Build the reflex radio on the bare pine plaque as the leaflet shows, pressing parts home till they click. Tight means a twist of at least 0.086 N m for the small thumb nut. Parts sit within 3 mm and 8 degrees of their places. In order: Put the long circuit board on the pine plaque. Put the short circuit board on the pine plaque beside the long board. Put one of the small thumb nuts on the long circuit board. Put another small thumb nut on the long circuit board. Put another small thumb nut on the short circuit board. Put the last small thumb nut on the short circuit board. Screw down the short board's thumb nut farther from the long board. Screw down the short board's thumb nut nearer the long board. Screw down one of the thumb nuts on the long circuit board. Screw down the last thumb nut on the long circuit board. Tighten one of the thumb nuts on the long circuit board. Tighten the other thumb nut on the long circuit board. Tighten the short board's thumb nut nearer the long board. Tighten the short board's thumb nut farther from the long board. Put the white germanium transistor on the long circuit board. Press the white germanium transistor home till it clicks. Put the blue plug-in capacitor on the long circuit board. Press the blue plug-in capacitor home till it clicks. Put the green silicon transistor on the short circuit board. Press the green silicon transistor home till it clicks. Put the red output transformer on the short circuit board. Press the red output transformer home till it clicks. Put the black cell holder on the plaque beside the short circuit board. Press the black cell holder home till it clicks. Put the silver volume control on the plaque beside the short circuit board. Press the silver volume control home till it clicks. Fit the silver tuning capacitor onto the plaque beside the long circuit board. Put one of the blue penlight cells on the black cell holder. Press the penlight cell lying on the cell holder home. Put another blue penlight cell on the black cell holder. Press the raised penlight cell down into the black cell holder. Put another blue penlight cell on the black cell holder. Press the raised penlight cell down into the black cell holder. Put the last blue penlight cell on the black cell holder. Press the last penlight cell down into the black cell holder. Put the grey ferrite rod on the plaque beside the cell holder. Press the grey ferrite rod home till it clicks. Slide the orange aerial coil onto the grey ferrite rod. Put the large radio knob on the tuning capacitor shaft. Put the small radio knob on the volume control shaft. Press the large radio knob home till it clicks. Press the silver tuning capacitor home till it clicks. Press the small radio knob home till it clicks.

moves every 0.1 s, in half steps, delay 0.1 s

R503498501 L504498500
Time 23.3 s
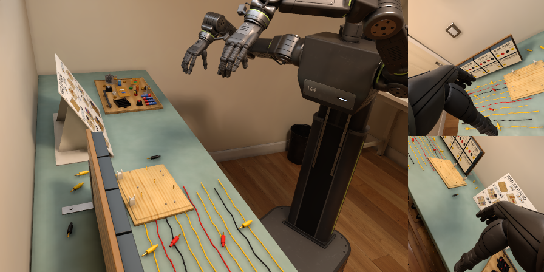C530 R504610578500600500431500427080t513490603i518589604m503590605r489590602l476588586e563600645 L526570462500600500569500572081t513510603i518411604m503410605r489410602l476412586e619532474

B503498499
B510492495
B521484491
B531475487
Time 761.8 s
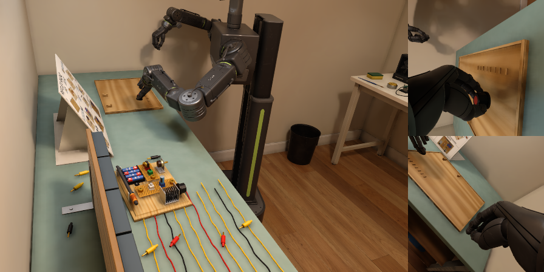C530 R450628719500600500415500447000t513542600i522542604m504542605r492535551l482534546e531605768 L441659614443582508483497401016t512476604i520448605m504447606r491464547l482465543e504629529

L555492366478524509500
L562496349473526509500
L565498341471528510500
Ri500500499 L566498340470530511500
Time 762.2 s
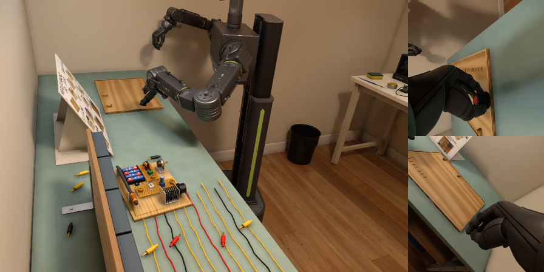C530 R450628719500600500415500447000t513542600i522542604m504542605r492535551l482534546e531605768 L450658592440580505471484406016t512476604i520448605m504447606r491464547l482465543e520619517

L566498340465534511500
L566498340461538510500
Rt495492502 L566500340454542511500
L565500339448546512500
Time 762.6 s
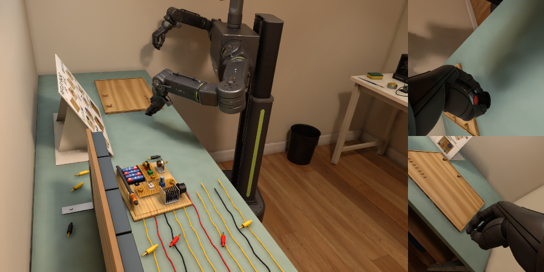C530 R450628719500600500415500447000t513542600i522542603m504542605r492535551l482534546e531605768 L458658570436577502457466416016t512476604i520448605m504447606r491464547l482465543e534610512

L565500339440548514500
L565500343433552513500
L565498347428554513500
L562498354425554510500
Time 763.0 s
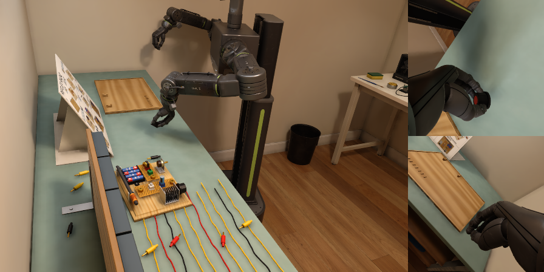C530 R450628719500600500415500447000t513542600i522542603m504542605r492535551l482534546e531605768 L468658545430571496442440445016t512476604i520448605m504447606r491464547l482465543e549597510

L558500360423554511500e569436517
L555500368422552509500
L554500375419550508500
L552500379419548507500
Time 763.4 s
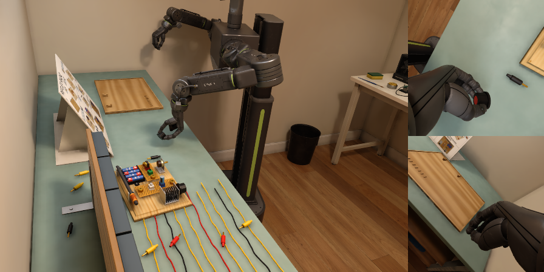C530 R450628719500600500415500447000t513542600i522542603m504542605r492535551l482534546e531605768 L477658523424564490437423491016t512476604i520448605m504447606r491464547l482465543e560586513

L552500379416546506500
L551500381416546506500e539462521
L550500384418544505500
L545504393423538502500
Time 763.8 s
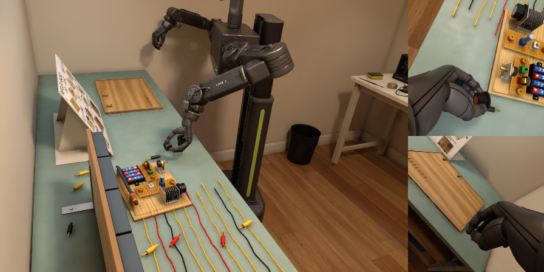C530 R450628719500600500415500447000t513542600i522542603m504542605r492535551l482534546e531605768 L484658504418555483443429541016t512476604i520448605m504447606r491464547l482465543e567578516

L540512409434532501500
L522520436453522501500
L505524460
L495520480487504502500
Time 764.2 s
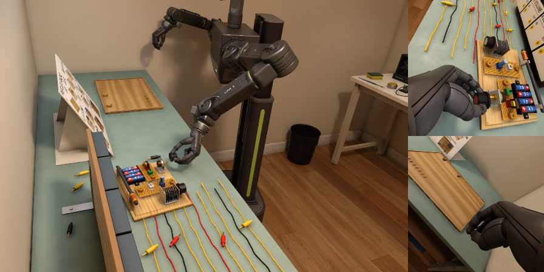C530 R450628719500600500415500447000t513542600i522542603m504542605r492535551l482534546e531605768 L490660490415549480453447571016t512476604i520448605m504447606r491464547l482465543e570577517

hold
L499504498
hold
Rm500503501
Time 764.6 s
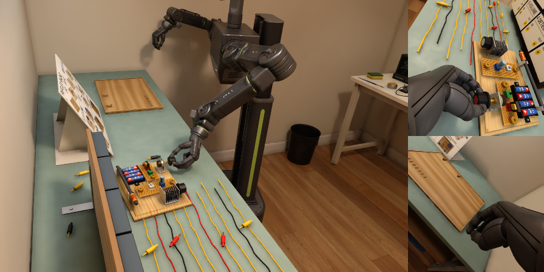C530 R450628719500600500415500447000t513542600i522542603m504542605r492535551l482534546e531605768 L489662488414547479454450573016t512476604i520448605m504447606r491464547l482465543e568579516

hold
hold
hold
L501500502
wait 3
L498500501499498503500
L496502500497496504500
L493502499
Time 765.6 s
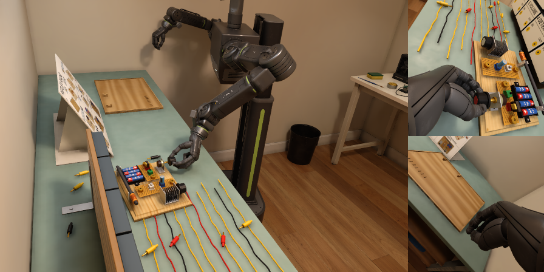C530 R450628719500600500415500447000t513542600i522542603m504542604r492535551l482534546e531605768 L488662489414547478454450573016t512476604i520448605m504447606r491464547l482465543e568580516

L490500498499498503500
L489500496
L491500495
L494498496
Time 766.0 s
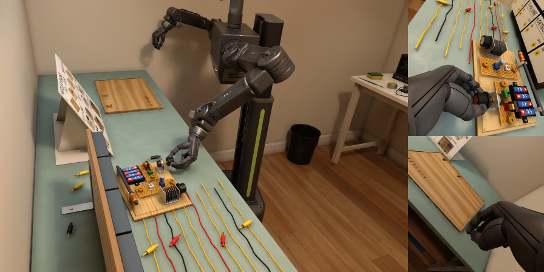C530 R450628719500600500415500447000t513542600i522542603m504542604r492535551l482534546e531605768 L487662488414546477454449573016t512476604i520448605m504447606r491464547l482465543e567581515

hold
hold
hold
L497500499
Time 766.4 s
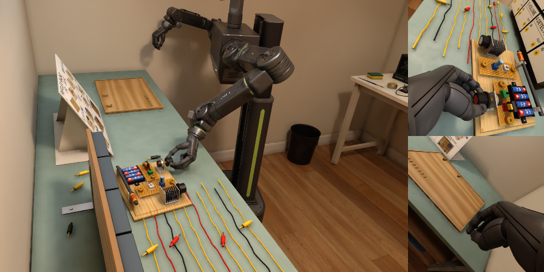C530 R450628719500600500415500447000t513542600i522542603m504542604r492535551l482534546e531605768 L486662488414545477454449573016t512476604i520448605m504447606r491464547l482465543e567581515

L495500498
L491500495
L491498495
hold
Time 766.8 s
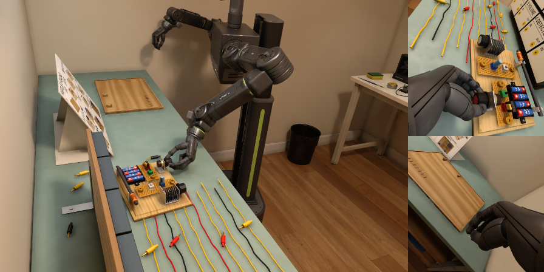C530 R450628719500600500415500447000t513542600i522542603m504542604r492535551l482534546e531605768 L485662487414545477454449573016t512476604i520448605m504447606r491464547l482465543e566582515

hold
hold
Rm501503502 Lt501488497i499506499m500508497
Lt500496499i500502499m500503499
Lt500501500i500499500m500499500
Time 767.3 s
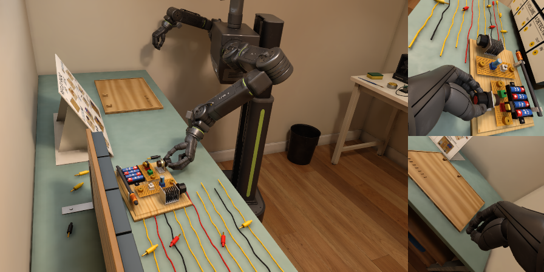C530 R450628719500600500415500447000t513541600i522542603m504542605r492535551l482534546e531605768 L485662487414545477454449573017t512477604i520448605m504447606r491464547l482465543e566582515

Rm500503501 Lt500501500m500499500
Lt500502500i500498500m500498500
Lt500502500i500497500m500498500
Lt500506500i500493500m500493499r500501501l500500501
Lt501505500i500492500m500493499l500500502
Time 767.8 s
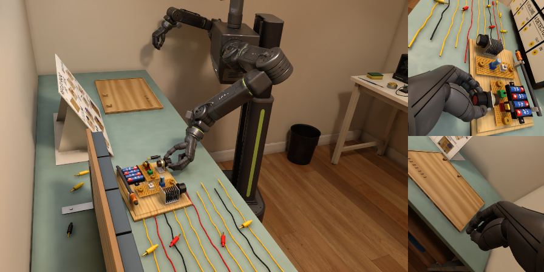C530 R450628719500600500415500447000t513541600i522542603m504542605r492535551l482534546e531605768 L484662487414545477454449573024t511480604i520444605m504442606r491464547l482465543e566582515

Lm501495499r500502505l500501503
Lm501498500r500501504l501502505
L505498502l500501503
L521492510r500500505
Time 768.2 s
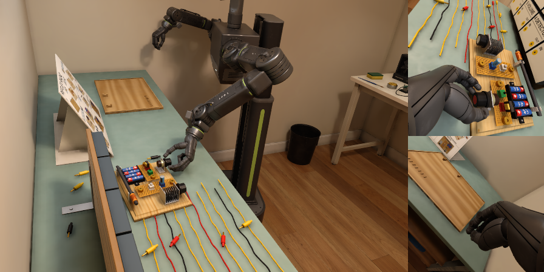C530 R450628719500600500415500447000t513541600i522542603m504542605r492535551l482534546e531605768 L484662487414545477454449573033t512483604i520438605m505437605r491466551l482467547e566582515

L536482518l500500501
L537456520r500501503e540462523
L530434516r500500501l501500501e544454530
L518440509l501500501
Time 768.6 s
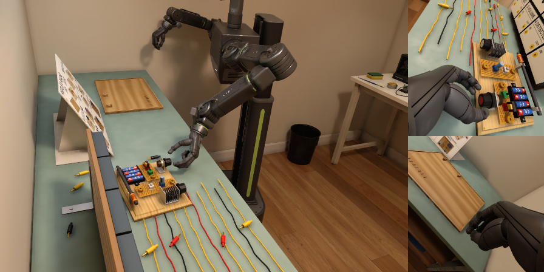C530 R450628719500600500415500447000t513541600i522542603m504542605r492535551l482534546e531605768 L489658489414545477454449573034t512484604i520437605m505437605r491466555l482467548e569579516

L509462505
Ll500500501
hold
hold
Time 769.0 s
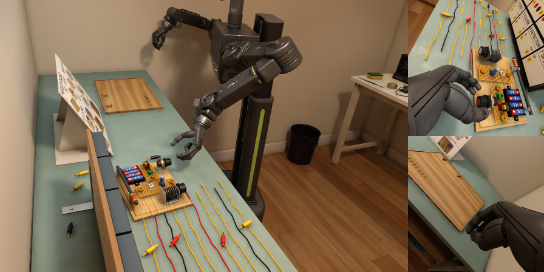C530 R450628719500600500415500447000t513541600i522542603m504542605r492535551l482534546e531605768 L490652490414545477454449573034t512484604i520437605m505437605r492466555l482467549e573574520

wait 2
Lt500503501i499496501m500504498
Lt500511502i497487502m499514490
Lt500520500i495479500m499525473
Lt501523499i495479498m500521465
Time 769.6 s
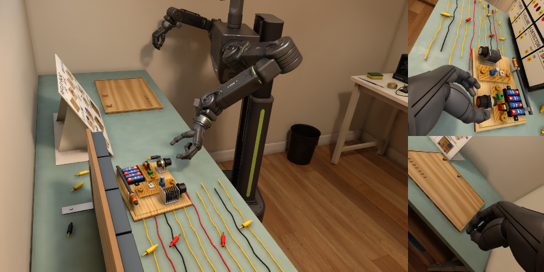C530 R450628719500600500415500447000t513541600i522542603m504542605r492535551l482534546e531605768 L490652490414545477454449573042t512493606i517425607m504452594r492466555l482467550e573574520

Li495486497m501512469
Lt500510498m501502486
Lm501501494
Lm500500497
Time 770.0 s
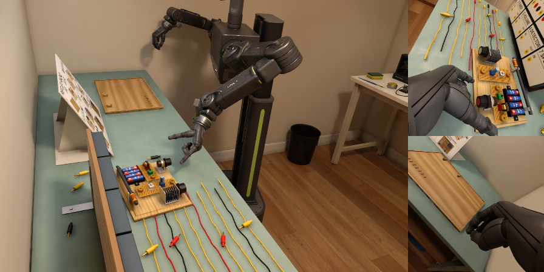C530 R450628719500600500415500447000t513541600i522542603m504542605r492535551l482534546e531605768 L490652490414545477454449573061t513511603i513411604m505463566r492466555l482467550e573574520

L502494499502498499500t500498501i500502501
L501468497509494500500t500495501i500505501m500500498
L502442495520490499500t500498501i500502501e503442525
L504434489539478498500e477404536
L503444487557468499500e437372544
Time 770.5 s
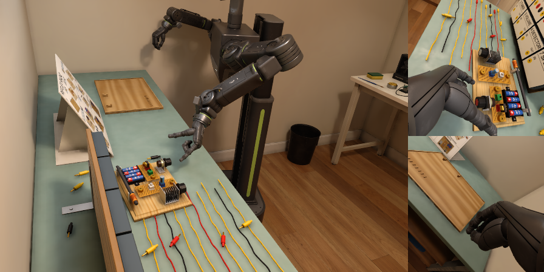C530 R450628719500600500415500447000t513541600i522542603m504542605r492535551l482534546e531605768 L490649489415547477452447570056t513508604i513415605m505464563r492466555l482467550e574571521

Rt494493502 L499462485572460500500e414378542
L491476487563462502500e400394540
L488484490542474504500e418430529
L491490495521486503500e447460519
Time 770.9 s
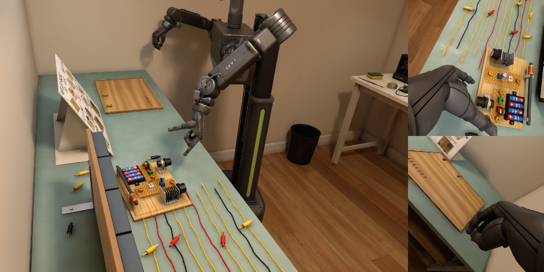C530 R450628719500600500415500447000t513541600i522542603m504542605r492535551l482534546e531605768 L492642487420555478441429539057t513508604i513414605m505464562r492466555l482467550e563553527

hold
hold
hold
hold
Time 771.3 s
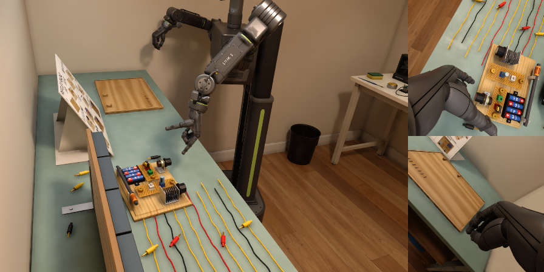C530 R450628719500600500415500447000t513541600i522542603m504542605r492535551l482534546e531605768 L490641487420557478439426528057t513508604i513414605m505464562r492466555l482467550e557548530

hold
Le487490504
Le470482511
L502500499e461476515
L501500493490508494500e463482511
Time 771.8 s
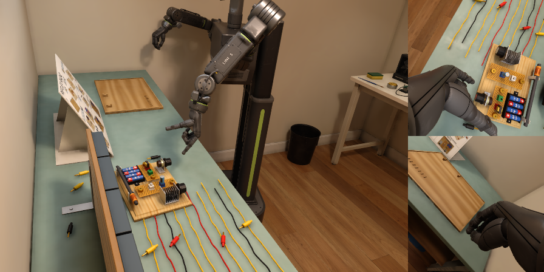C530 R450628719500600500415500447000t513541600i522542603m504542605r492535551l482534546e531605768 L490641487420557478439426528057t513508604i513414605m505464562r492466555l482467550e553545531

L501502484480518486500
L502504472464532473500
L501506462453542463500
L500506455446552458500
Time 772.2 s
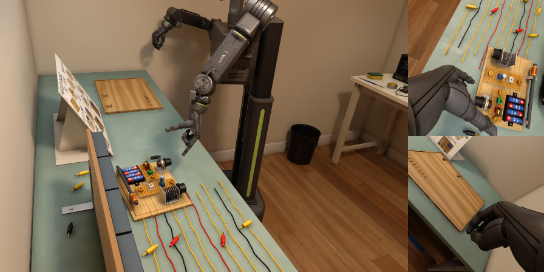C530 R450628719500600500415500447000t513541600i522542603m504542605r492535551l482534546e531605768 L490642485423560479437432539057t513508604i513414605m505464562r492466555l482467550e549544532

L499504452443558457500e474516484
L500504451445562456500e462510490
L500504451447564455500e451506495
L499506452449566456500e445508498
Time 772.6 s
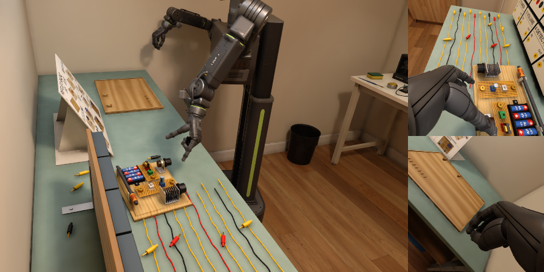C530 R450628719500600500415500447000t513541600i522542603m504542605r492535551l482534546e531605768 L491643478433572482442464573057t513508604i513414605m505464562r492466555l482467550e544546529

L499508452452570457500e454512493
L499508453455572458500e466516490
L501508453459574458500e476520487
L501508453462576459500e483522484
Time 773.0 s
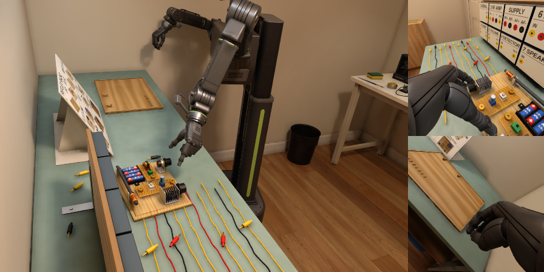C530 R450628719500600500415500447000t513541600i522542603m504542605r492535551l482534546e531605768 L491645470445582484469497595057t513508604i513414605m505464562r492466555l482467550e537548529

L501508453464578460500e493526481
L499508453466582459500e514530475
L501508453472582460500e532536471
L501508457476576465500e551540468
